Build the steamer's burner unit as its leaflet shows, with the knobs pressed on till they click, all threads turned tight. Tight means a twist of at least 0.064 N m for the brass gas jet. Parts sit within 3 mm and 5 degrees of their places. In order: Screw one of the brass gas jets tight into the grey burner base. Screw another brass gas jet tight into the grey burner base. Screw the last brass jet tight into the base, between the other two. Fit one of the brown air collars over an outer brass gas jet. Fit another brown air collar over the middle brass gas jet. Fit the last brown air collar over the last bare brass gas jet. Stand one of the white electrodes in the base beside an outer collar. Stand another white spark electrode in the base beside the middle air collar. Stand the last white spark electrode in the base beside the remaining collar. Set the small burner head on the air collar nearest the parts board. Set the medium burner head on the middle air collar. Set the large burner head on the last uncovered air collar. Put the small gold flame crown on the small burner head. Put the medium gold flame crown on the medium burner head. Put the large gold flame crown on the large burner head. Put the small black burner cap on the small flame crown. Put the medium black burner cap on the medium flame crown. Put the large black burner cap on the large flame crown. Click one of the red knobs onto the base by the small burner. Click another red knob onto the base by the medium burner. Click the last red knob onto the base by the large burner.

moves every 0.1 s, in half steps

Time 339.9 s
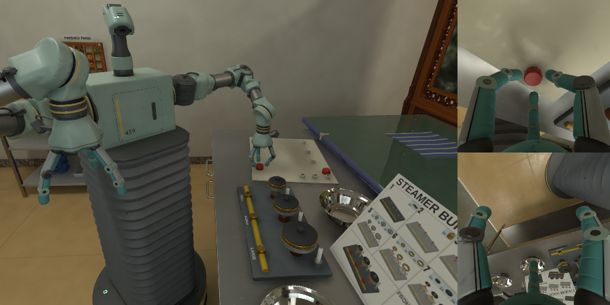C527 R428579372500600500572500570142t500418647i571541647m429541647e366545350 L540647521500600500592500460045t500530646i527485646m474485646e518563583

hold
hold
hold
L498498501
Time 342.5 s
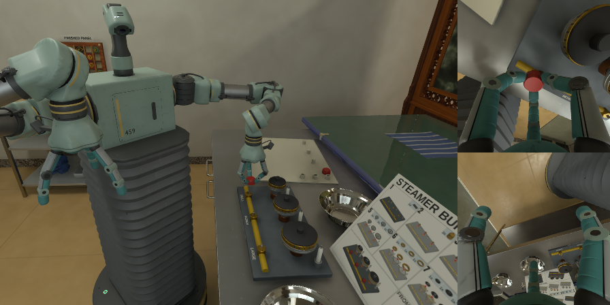C527 R428579371500600500572500570142t500418647i571541647m429541647e366545350 L524635466500600500592500460028t500522645i520489645m482489645e547571532

L487494462
Li471518479
hold
L497498499
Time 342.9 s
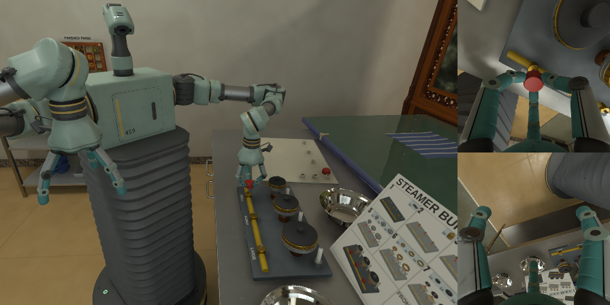C527 R428579371500600500572500570142t500418647i571541647m429541647e366545350 L523635461500600500592500460028t500522645i520489645m482489645e547572527

hold
hold
L500512500
L501524502
L501532502
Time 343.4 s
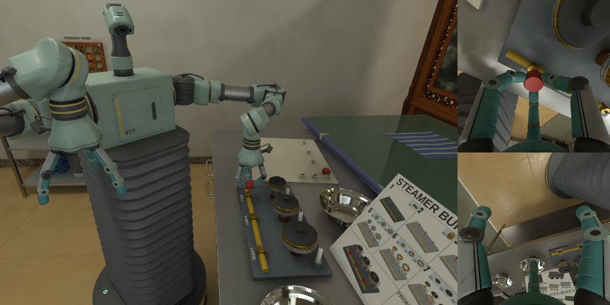C527 R428579371500600500572500570142t500418647i571541647m429541647e366545350 L523635461500600500592500460028t500522645i520489645m482489645e547572526

L499532503
L499528503
L499524503
L499516503t500476487i469520478m529517480
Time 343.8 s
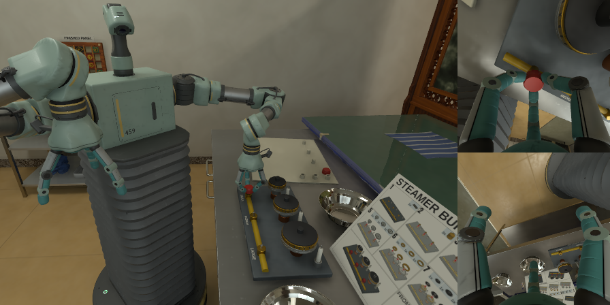C527 R428579371500600500572500570142t500418647i571541647m429541647e366545350 L523641461500600500592500460028t500522645i520489645m482489645e547575527

L498510501i470519478m528517480
Lt500477488i471519480m527516482
Lt500476487i469519478m528518480
Lt500472484i465521473m532520476
Lt500469481i462523468m535522471
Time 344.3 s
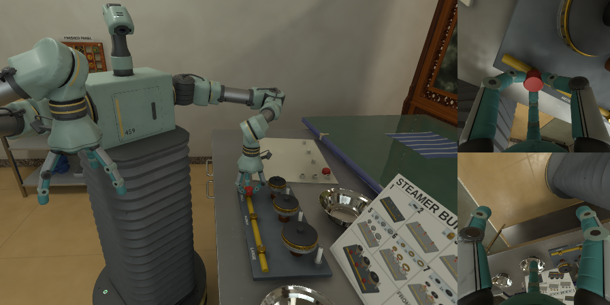C527 R428579371500600500572500570142t500418647i571541647m429541647e366545350 L523642461500600500592500460027t500522645i520489645m482489645e547576527

Lt500468480i461524466m536522469
L498508501
L498516501
L498526501
L500532500
